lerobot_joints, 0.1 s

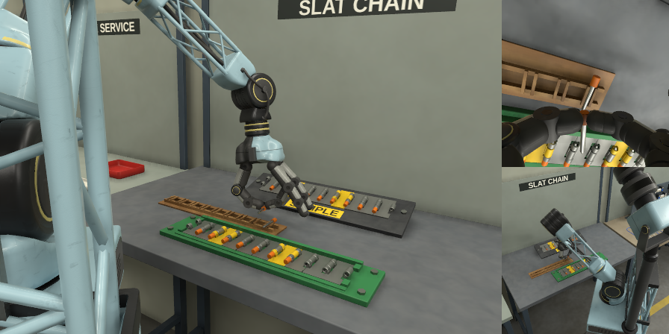R joints 0 43 -53 113 30 46 50, 463 -409 58, -19 -9 -98, -45 -88 17, 3, tips 0 -15 158, 30 102 173, 0 11 160, -30 99 175. Torso joints 505. Camera -375 -205 394, 95 -19 -26, -19 -98 2
{"j1.pos": 0.0, "j2.pos": 42.7, "j3.pos": -52.7, "j4.pos": 113.4, "j5.pos": 30.1, "j6.pos": 46.3, "j7.pos": 49.6, "grip.pos": 2, "thumb_x.pos": 0.0, "thumb_y.pos": -14.6, "thumb_z.pos": 157.7, "index_x.pos": 30.3, "index_y.pos": 101.5, "index_z.pos": 173.2, "middle_x.pos": 0.0, "middle_y.pos": 11.3, "middle_z.pos": 159.9, "ring_x.pos": -30.3, "ring_y.pos": 99.3, "ring_z.pos": 175.0, "t1.pos": 505.0}

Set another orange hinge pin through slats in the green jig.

{"j1.pos": 2.3, "j2.pos": 35.8, "j3.pos": -48.9, "j4.pos": 120.4, "j5.pos": 25.3, "j6.pos": 36.0, "j7.pos": 32.4, "grip.pos": 0, "thumb_x.pos": 0.0, "thumb_y.pos": -0.2, "thumb_z.pos": 148.5, "index_x.pos": 30.3, "index_y.pos": 96.5, "index_z.pos": 175.5, "middle_x.pos": 0.0, "middle_y.pos": -11.7, "middle_z.pos": 144.3, "ring_x.pos": -30.3, "ring_y.pos": 99.3, "ring_z.pos": 174.0, "t1.pos": 504.8}
